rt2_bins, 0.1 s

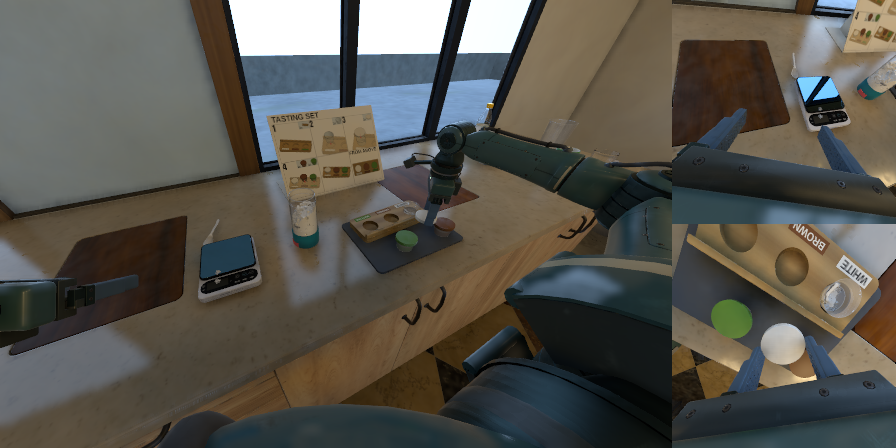R 422 -511 84, 3 1 -100, 70 -71 2, 57. L 483 187 153, 68 -35 -64, -45 -89 0, 100. Base. Camera 105 -42 446, 69 -38 -62, -48 -88 0

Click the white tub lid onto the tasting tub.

0 138 122 127 132 123 115 145 128 128 128 128 128 128 24 128 128 128
